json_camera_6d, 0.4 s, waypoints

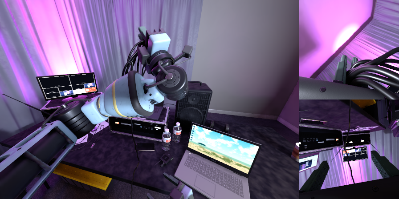R 37 355 438, -66 -3 75, -70 37 -61, 91. L -23 -211 342, -38 -84 39, -12 46 88, 11. Head 14 23. Camera 701, 0 -92 -39
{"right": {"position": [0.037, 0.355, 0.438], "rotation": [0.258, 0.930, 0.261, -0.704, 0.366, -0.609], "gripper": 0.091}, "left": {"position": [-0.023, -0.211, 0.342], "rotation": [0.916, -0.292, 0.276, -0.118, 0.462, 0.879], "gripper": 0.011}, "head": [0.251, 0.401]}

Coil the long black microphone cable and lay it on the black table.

{"right": {"position": [-0.016, 0.315, 0.502], "rotation": [0.324, 0.929, 0.178, -0.733, 0.366, -0.573], "gripper": 0.075}, "left": {"position": [-0.024, -0.212, 0.342], "rotation": [0.914, -0.289, 0.286, -0.129, 0.463, 0.877], "gripper": 0.000}, "head": [0.254, 0.401]}
